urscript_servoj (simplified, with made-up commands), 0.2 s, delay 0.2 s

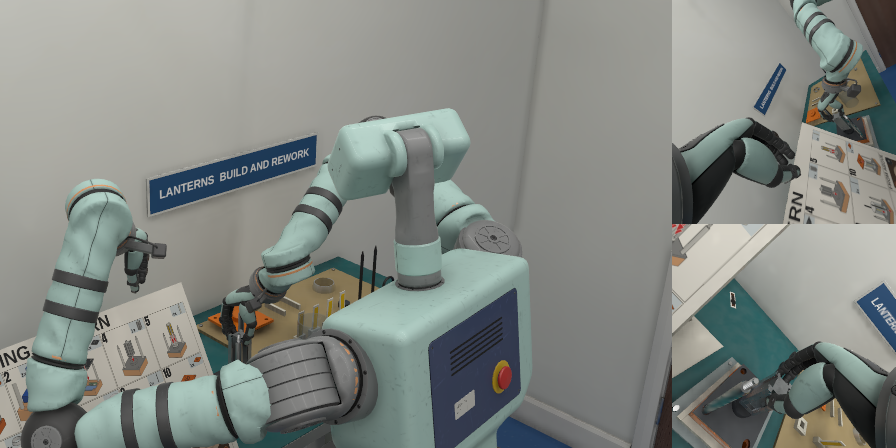R joints 121 43 -105 126 -145 85 -85, 444 -37 125, 2 0 -100, 100 -4 2, 19, tips 13 23 104, 20 55 105, 6 55 105. L joints 60 52 8 123 139 -132 59, 426 200 324, 10 -14 -99, -58 80 -17, 9, tips 13 -29 105, 18 -50 105, 4 -50 106. Torso joints 202. Base. Camera -573 1013 957, 57 -73 -39, -78 -63 5
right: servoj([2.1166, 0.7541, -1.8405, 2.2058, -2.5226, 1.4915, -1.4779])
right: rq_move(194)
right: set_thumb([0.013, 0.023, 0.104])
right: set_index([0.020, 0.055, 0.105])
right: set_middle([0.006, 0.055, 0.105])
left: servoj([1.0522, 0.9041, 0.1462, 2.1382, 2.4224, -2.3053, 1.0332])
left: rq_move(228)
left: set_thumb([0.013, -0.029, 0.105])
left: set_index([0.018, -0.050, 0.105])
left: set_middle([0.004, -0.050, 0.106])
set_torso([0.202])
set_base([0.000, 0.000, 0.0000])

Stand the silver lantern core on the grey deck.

right: servoj([2.1121, 0.7513, -1.8469, 2.2075, -2.5355, 1.4893, -1.4741])
right: rq_move(240)
right: set_thumb([0.015, 0.042, 0.098])
right: set_index([0.018, 0.046, 0.102])
right: set_middle([0.005, 0.046, 0.102])
left: rq_move(229)
